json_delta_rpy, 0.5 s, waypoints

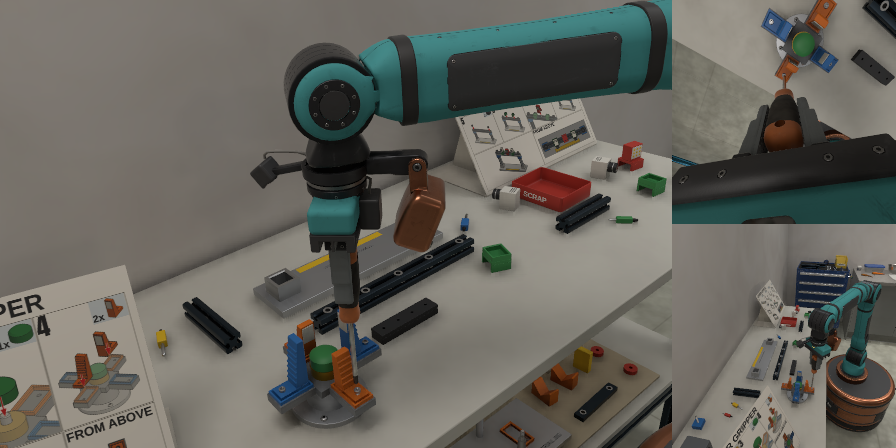R 382 623 229, 0 1 -100, 72 -69 0, 31. Camera -116 944 620, 75 -47 -47, -57 -81 -9

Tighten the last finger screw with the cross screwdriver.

{"arm": {"position": {"x": -2.0, "y": -0.2, "z": -4.5}, "rotation": {"roll": -0.2, "pitch": 0.0, "yaw": 1.1}, "grip": 0.20}}
